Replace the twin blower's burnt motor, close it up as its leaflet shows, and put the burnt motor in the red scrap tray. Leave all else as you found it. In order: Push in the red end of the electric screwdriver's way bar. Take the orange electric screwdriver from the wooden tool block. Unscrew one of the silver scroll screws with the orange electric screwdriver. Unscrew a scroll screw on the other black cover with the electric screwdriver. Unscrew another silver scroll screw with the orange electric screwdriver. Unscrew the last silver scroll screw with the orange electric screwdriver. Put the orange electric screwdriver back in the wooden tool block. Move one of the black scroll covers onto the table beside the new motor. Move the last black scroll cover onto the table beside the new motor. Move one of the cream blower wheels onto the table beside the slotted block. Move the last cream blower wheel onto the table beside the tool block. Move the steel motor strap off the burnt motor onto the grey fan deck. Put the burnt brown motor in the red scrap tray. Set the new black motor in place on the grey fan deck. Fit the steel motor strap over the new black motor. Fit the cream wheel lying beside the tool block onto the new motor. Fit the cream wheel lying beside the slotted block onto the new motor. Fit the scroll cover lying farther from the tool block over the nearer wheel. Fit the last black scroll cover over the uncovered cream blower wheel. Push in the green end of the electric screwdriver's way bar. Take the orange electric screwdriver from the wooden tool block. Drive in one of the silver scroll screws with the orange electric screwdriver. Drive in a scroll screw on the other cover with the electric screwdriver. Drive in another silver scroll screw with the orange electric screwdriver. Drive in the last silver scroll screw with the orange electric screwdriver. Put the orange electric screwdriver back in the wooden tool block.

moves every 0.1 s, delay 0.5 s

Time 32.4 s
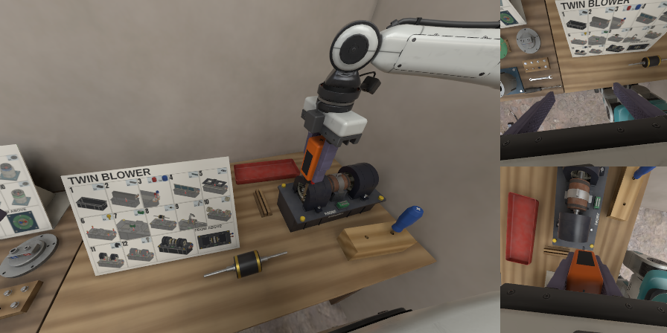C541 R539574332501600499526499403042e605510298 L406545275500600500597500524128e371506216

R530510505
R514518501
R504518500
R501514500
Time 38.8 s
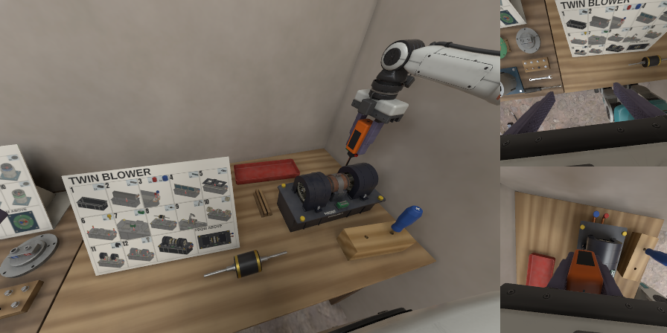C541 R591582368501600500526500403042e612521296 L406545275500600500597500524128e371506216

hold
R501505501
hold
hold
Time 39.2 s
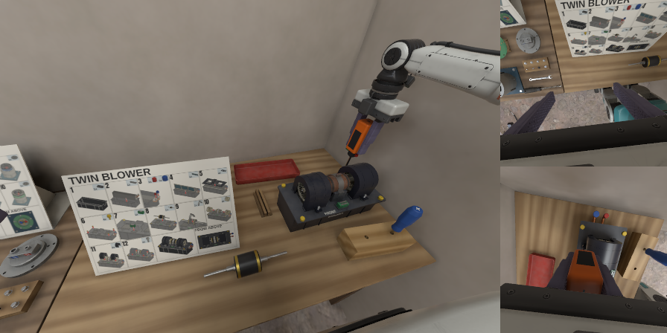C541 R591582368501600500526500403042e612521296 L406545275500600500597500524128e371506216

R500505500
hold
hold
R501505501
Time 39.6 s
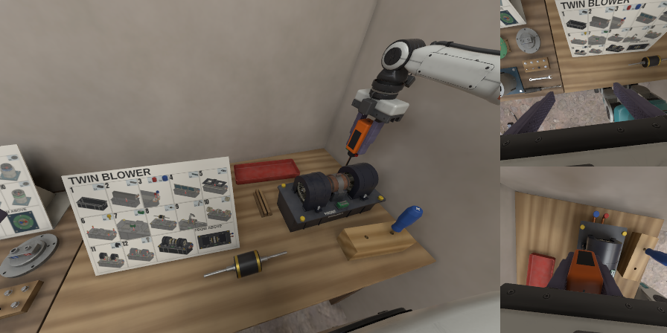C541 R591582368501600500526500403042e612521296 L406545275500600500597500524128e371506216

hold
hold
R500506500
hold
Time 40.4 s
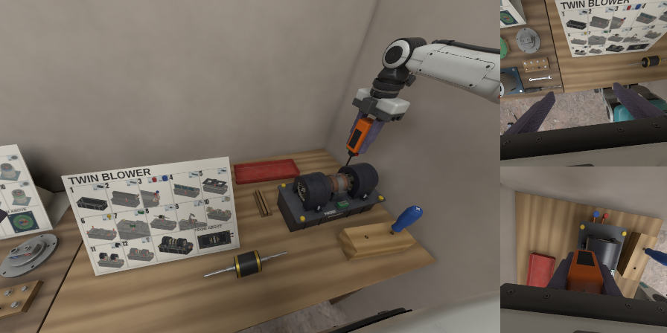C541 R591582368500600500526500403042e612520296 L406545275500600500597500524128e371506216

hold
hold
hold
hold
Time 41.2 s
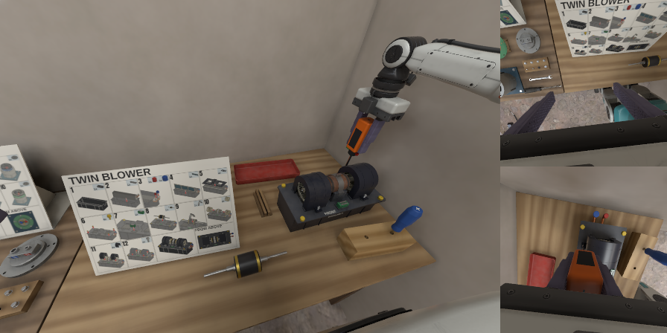C541 R591581368501600500526500403042e612520296 L406545275500600500597500524128e371506216

R501499500
R501490500
R500481500e496490501
R499480500
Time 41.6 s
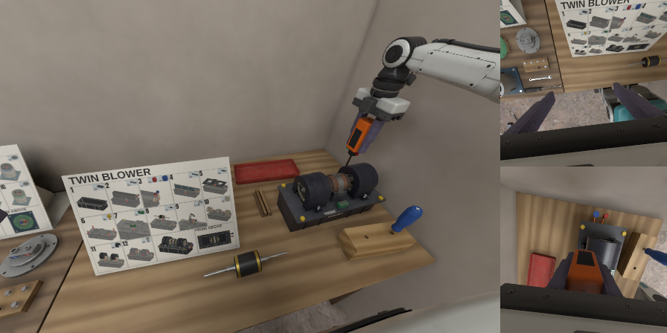C541 R591581368501600500526500403042e612520296 L406545275500600500597500524128e371506216

R499486500
hold
R500498500
hold
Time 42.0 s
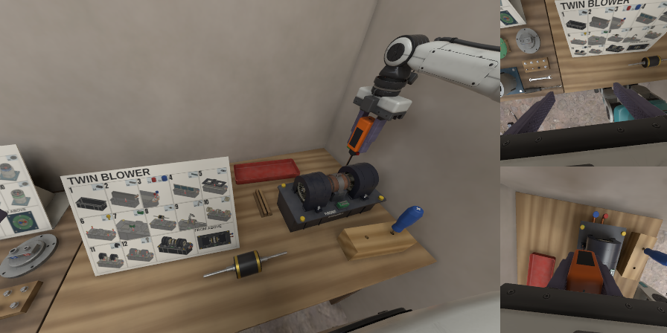C542 R591580367500600500526500403042e612520295 L406545275500600500597500524128e370506215

hold
R499493500
R500485500
R500472500
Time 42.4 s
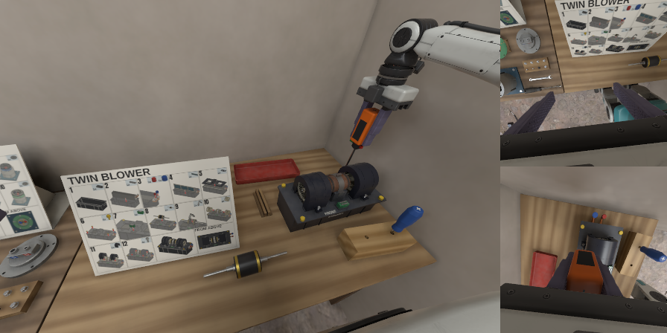C542 R591574367500600500526500403042e610517296 L406545275500600500597500524128e371506216

R499462498
R497456491
R496458481e502483491
R494473467e516492481
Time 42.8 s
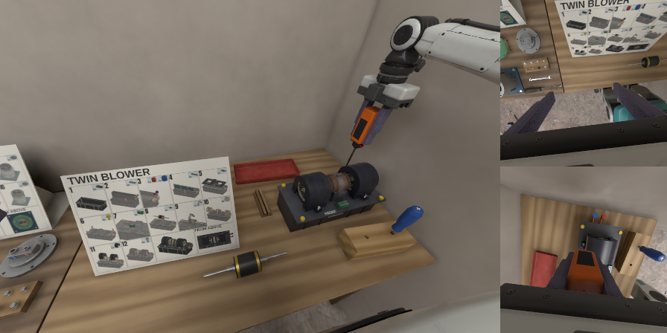C542 R591572367500600500526500403042e610517296 L406545275500600500597500524128e370506216

R491490455e527504474
R490504450e530513472
R490513450
R490524456
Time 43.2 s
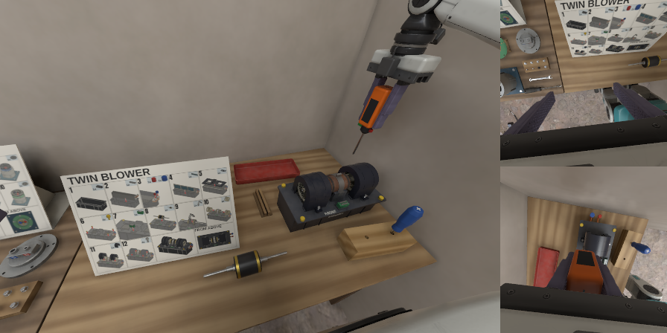C542 R590556365500600500526500403042e608512296 L406545275500600500597500524128e371506215

R492533465
R495537478
R497536489
R499528496
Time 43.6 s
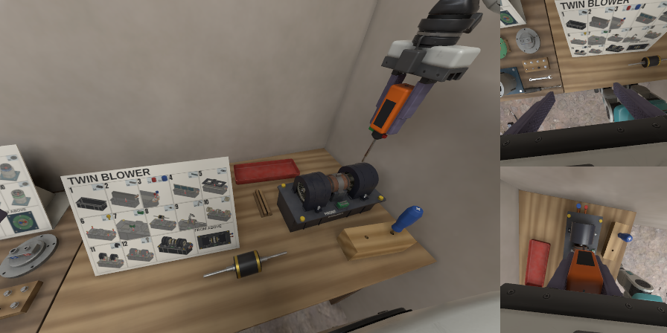C542 R586553346501600501526501403042e618512285 L406545275500600500597500524128e370506216

R500517499
R499507499
hold
R500499500
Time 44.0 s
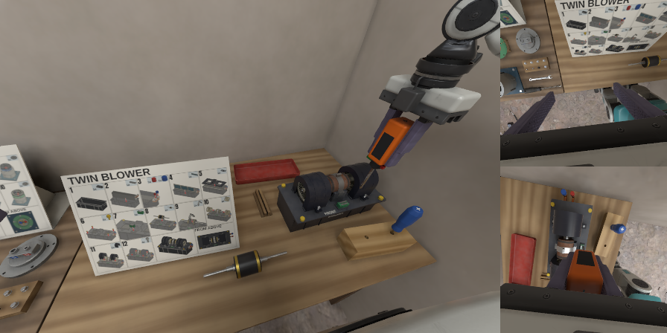C542 R583567333501600500526500403042e626522277 L406545275500600500597500524128e370506216

hold
B499500499
B491500489
B479500474
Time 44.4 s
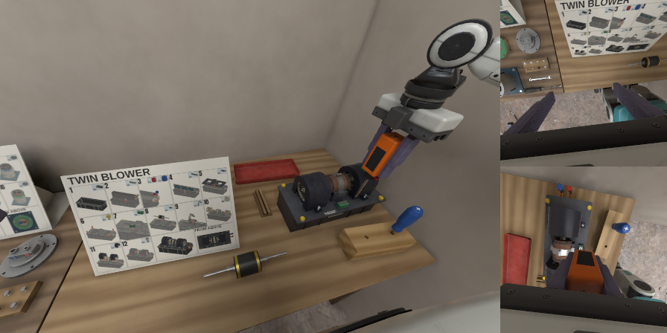C542 R583574332500600500526500403042e628525275 L406545275500600500597500524128e370506216

R502498497 B470501464
L502498497 B472501467
B484500481
R497500503
hold
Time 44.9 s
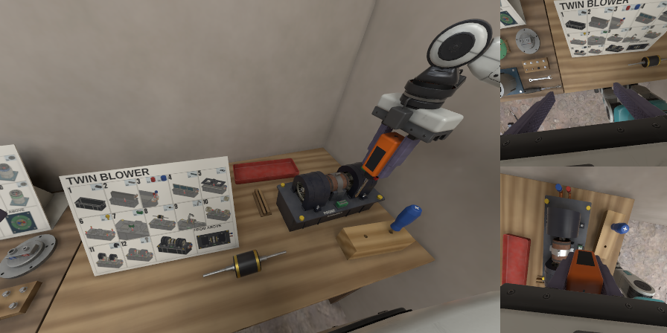C542 R583574332501600499526499403042e628525275 L406545275500600500597500524128e371506215

L499501501
hold
hold
hold
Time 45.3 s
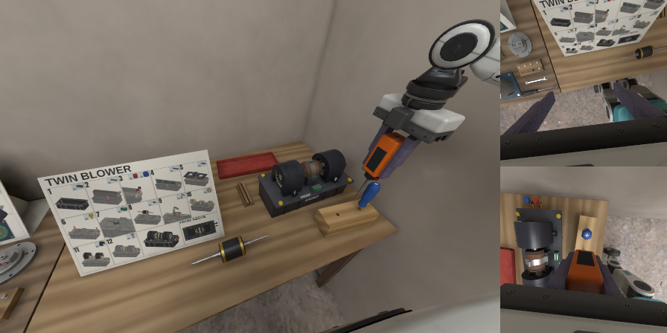C541 R583574332500600501526501403042e628526276 L406544276500600500597500524128e370506217

R497502499
R494505497
R490509494500501500500
R485514493500502500500
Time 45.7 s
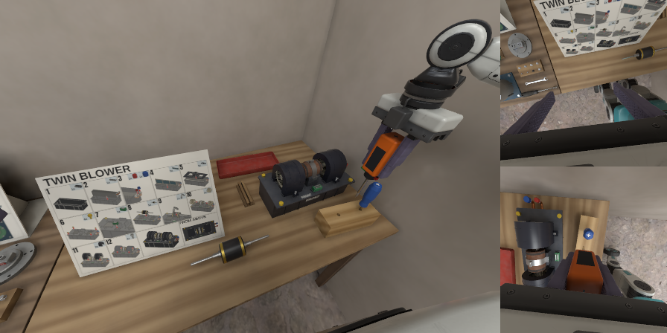C541 R583574332501600500526500403042e628525275 L406545275500600500597500524128e370506216

R484517492
R486517493500501501500
R491513496
R497508498
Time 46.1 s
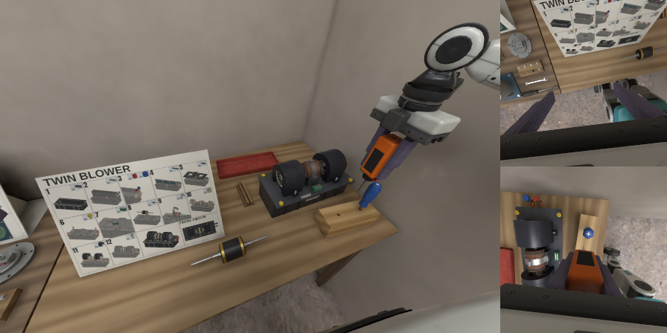C542 R582575332501600500526500403042e628526275 L406545275500600500597500524128e370506216

hold
R500500500
hold
hold
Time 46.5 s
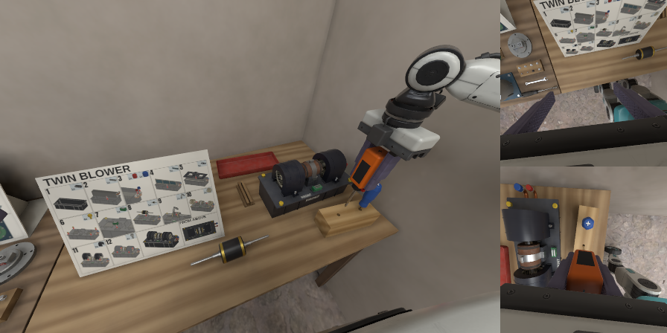C542 R575583329501600500524500403042e628526276 L406545275500600500597500524128e371506216

R500505500
R500512500
R500515500
R500515499
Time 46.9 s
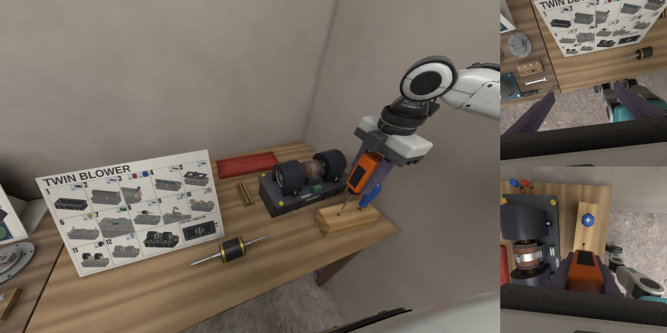C542 R574585328500600500524500403042e628527276 L406545275500600500597500524128e370506216

R500513499
R500509500
R500504500
hold
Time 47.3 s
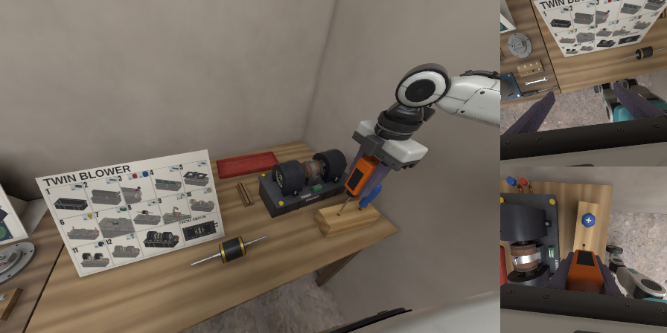C542 R575589328500600500524500403042e628528276 L406545275500600500597500524128e370506216

hold
hold
R500503500
R500509500
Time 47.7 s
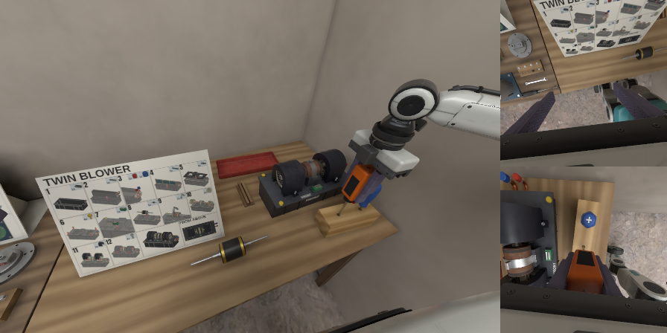C542 R575594328500600500524500403042e628529275 L406545275500600500597500524128e370506216

R500516500
R499521500
R500521500
R500516500
R500511500
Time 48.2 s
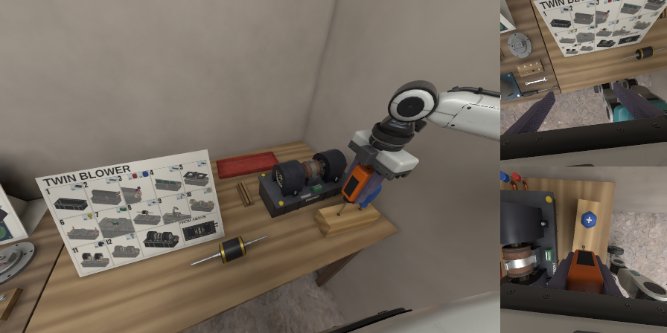C542 R575595328500600500524500403042e628530275 L406545275500600500597500524128e371506216

R500509500500501500520
hold
R500500500
hold
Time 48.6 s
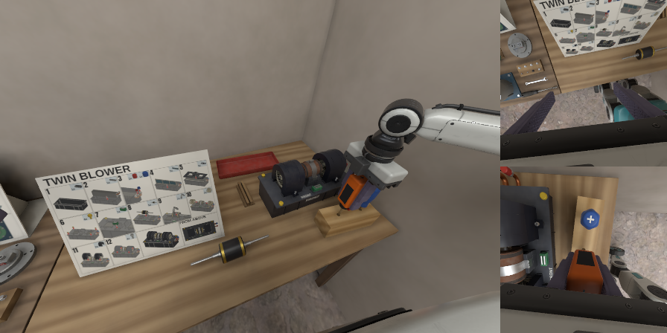C542 R575604328500600500524500403042e628531276 L406545275500600500597500524128e370506216

hold
hold
hold
hold
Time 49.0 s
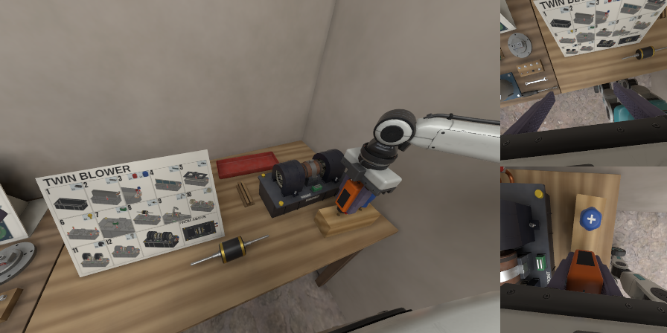C542 R575608328500600500523500403042e628532276 L406545275500600500597500524128e371506216

R500495500
R500488500
R500477500e500492498
R500466500e500492499
R500457500e499492500
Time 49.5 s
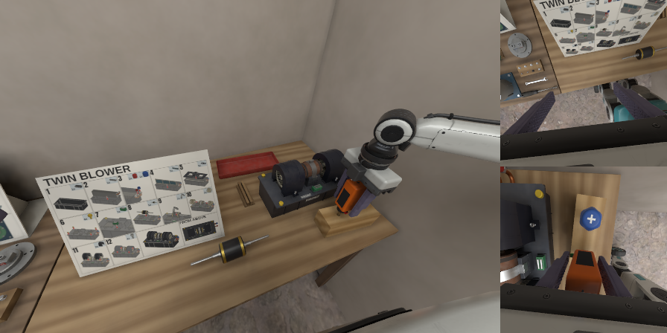C542 R575608328500600500523500403062e628532276 L406545275500600500597500524128e371506216

R500453500499500499503
R500450503
R500454507500499500514
R500467521500498500500
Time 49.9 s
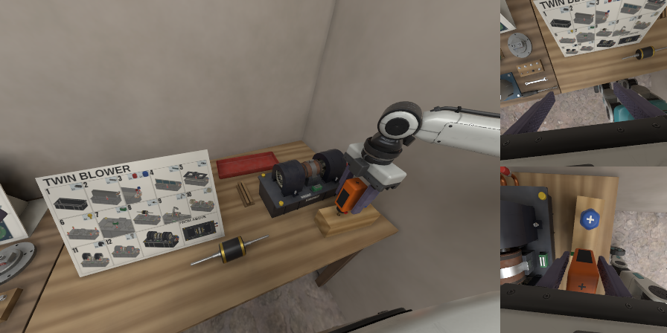C542 R575602328500600500523500403062e628530276 L406545275500600500597500524128e370506216

R501481535499497500515
R501495545499496500500e480484524
R502505549500496500514e478487525
R502511550501497499500
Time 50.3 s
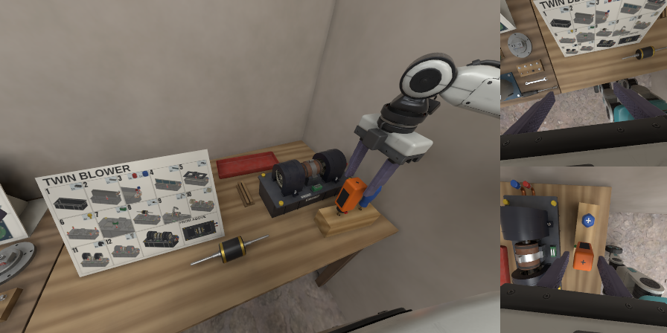C542 R575581329501600500523500403062e627526277 L406545275500600500597500524128e371506216

R502514550501497499511
R502517547502496500500
R502519542502496500504
R502522530
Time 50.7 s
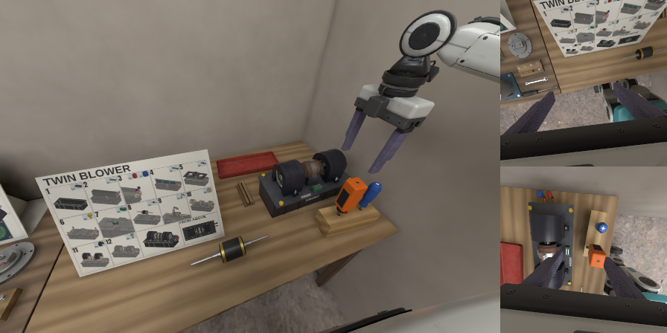C542 R575572342500600499527499404090e621519285 L406545275500600500597500524128e371506216

R501523518501499499500
R501519509
R501514504e499502501
R500507501
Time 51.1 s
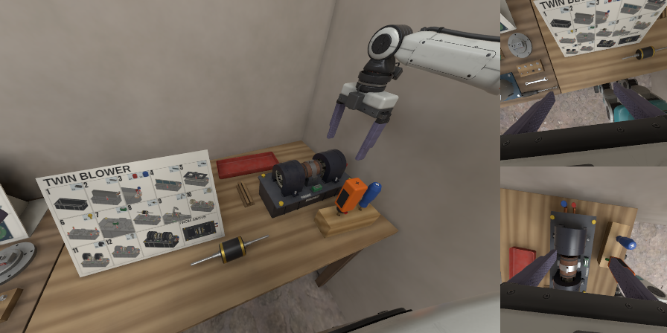C542 R576577364500600498532499405116e609518297 L406545275500600500597500524128e371506216

hold
hold
hold
R501506500
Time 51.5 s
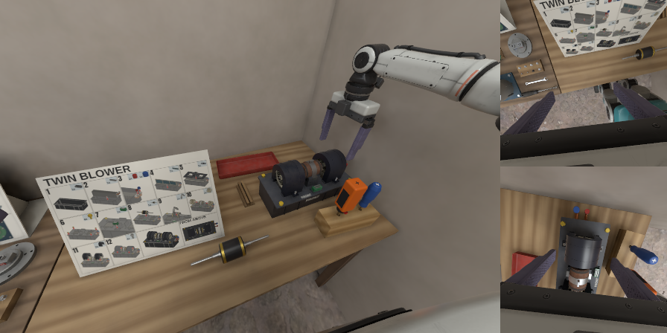C542 R577586373500600499535499406120e603521303 L406545275500600500597500524128e371506216

R500512500
R500521500
R500529500
R500532500
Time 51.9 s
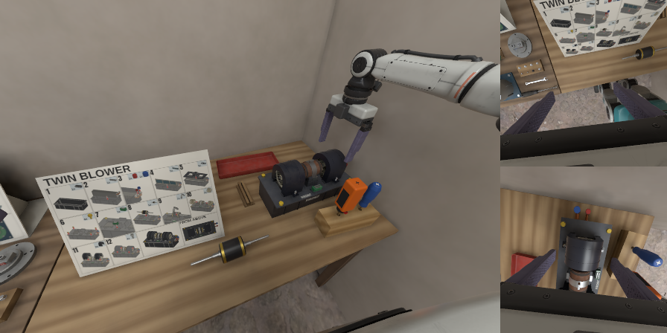C542 R576588373501600499535499406120e603521303 L406545275500600500597500524128e371506216

R500531500
R500523500
R500514500
R500506500
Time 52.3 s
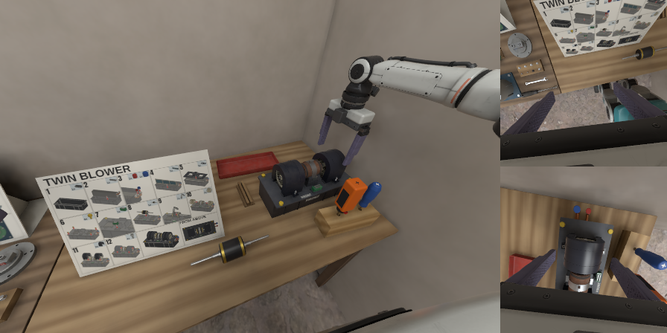C542 R576593373501600500535499406120e603523303 L406545275500600500597500524128e371506216

R500502500
hold
R500500500501500500460
R500500500501500500460
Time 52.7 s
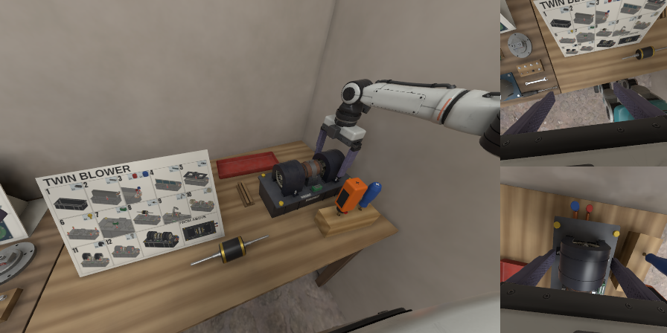C542 R577606373501600499535499406120e603528304 L406545275500600500597500524128e371506216

R500500500500500500460
hold
R499500500500500500460
R500500500500500500490
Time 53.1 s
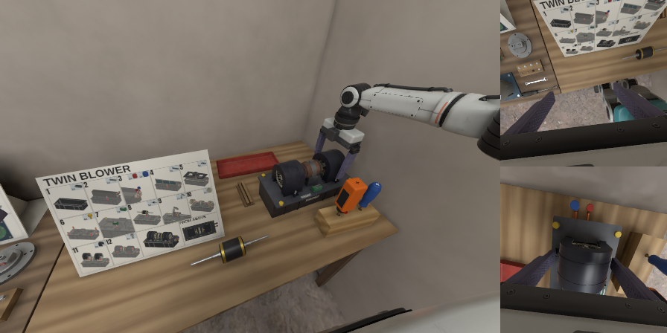C542 R577608373501600500535499406120e603529304 L406545275500600500597500524128e371506216

R500499500500500500490
R500497500500500500490e499495500
R500495500
R500494500
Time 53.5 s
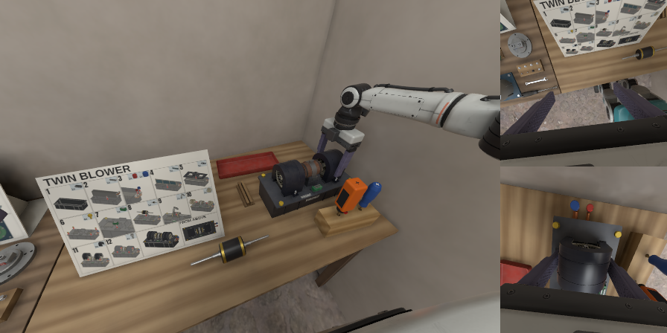C542 R577608373501600500535500406097e604529304 L406545275500600500597500524128e371506216

R500494500
R500496500
R500498500
hold
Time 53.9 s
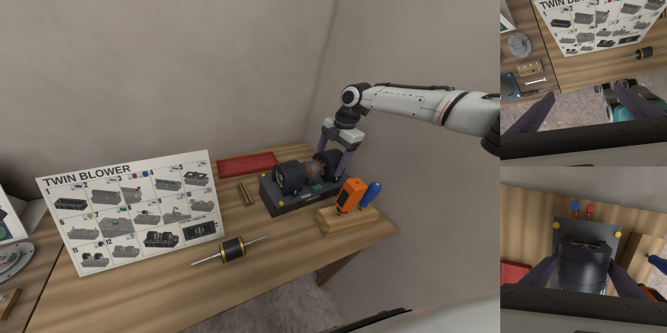C542 R577607373501600500535500406097e604528304 L406545275500600500597500524128e370506216

hold
R500494500
R500486500
R500473500
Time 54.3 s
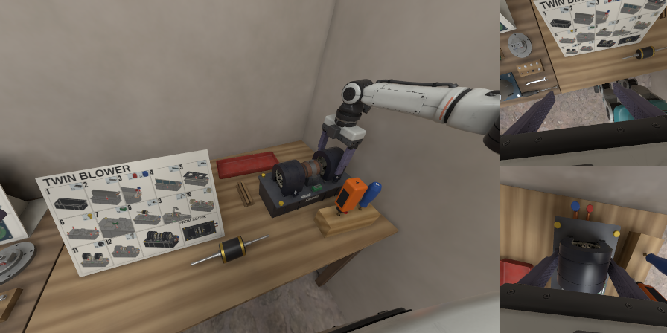C542 R576605373501600500535500406097e604527304 L406545275500600500597500524128e371506216

R500461500
R500454500
R498454499499499500500e494481499
R493461492499495500500
R488470485500491500500
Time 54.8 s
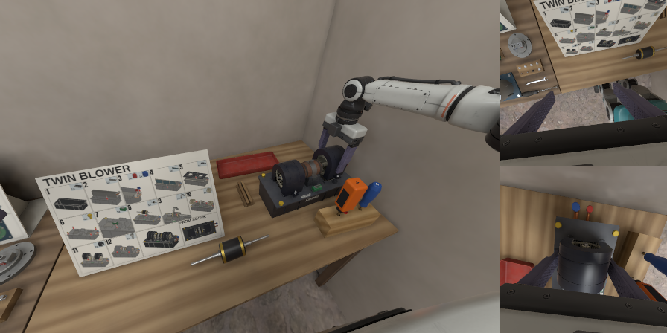C542 R577602373501600500535500406097e604526303 L406545275500600500597500524128e371506216

R483479477500486500500
R479486472500483500500
R476488471500482500500
R475488470499481500500
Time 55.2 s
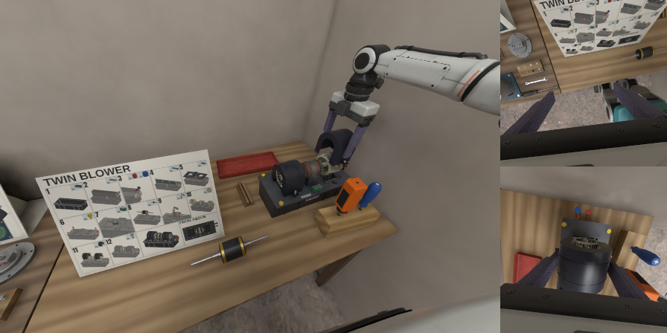C542 R576583373500600500535500406097e603519303 L406545275500600500597500524128e370506216

R475489470499481500500e503493495
R476489470499482500500e502492495
R476491470499482500500e501495497
R476494470499481501500e501497498
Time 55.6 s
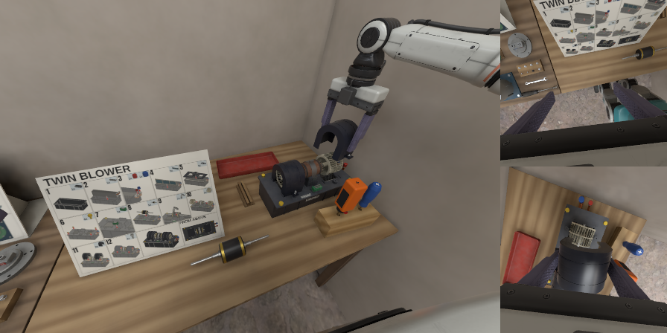C542 R569573364501600501553501415097e606515299 L406545275500600500597500524128e370506216

R476499471499482501500
R476504471499482500500
R476511470499481500500
R475517470500481500500
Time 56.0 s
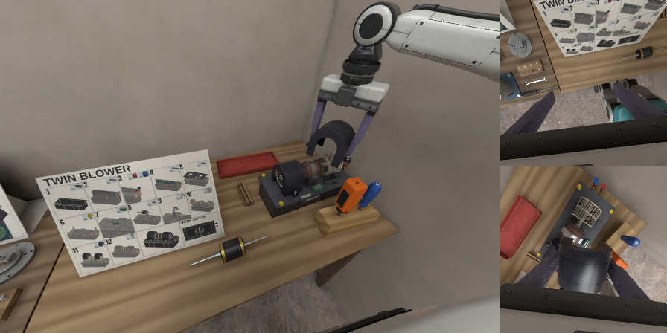C542 R558568351501600501575500434097e608513296 L406545275500600500597500524128e371506216

R475524471500482501500
R476530471499482501500e494504506
R476533470499482500500
R476534470500482500500
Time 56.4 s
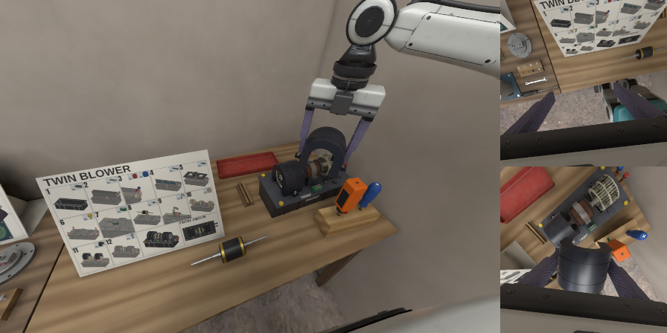C542 R547567338501600501591500457097e608512296 L406545275500600500597500524128e370506216

R476534471500482501500
R476534471499482501500
R477535471499482500500
R478538473500483500500e475510517
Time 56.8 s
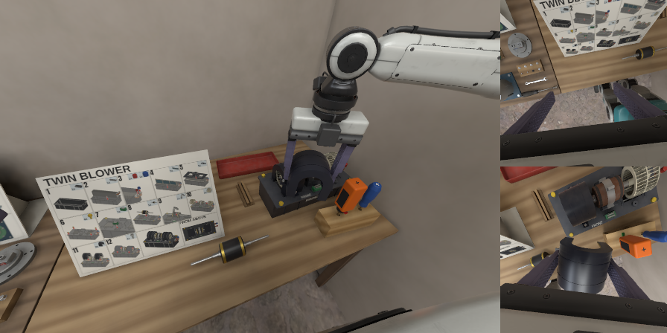C542 R536578325500600501599500485097e606514298 L406545275500600500597500524128e370506216

R482544479500486501500e477515515
R488548485500491501500e481522513
R494548492500496501500e487524510
R499543498
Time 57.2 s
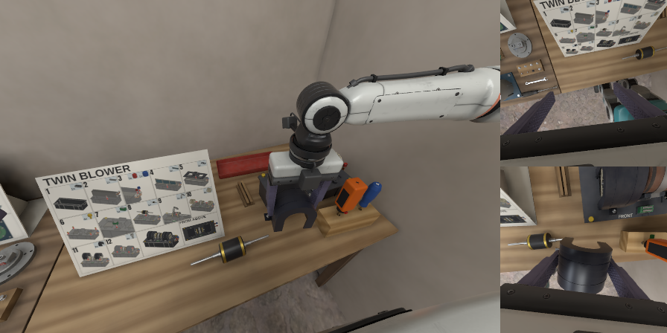C542 R525593312500600501599500513097e599517304 L406544275500600500597500524128e371506216

R501533501
R500522501500500500500
R500514500
R500510500500500500517
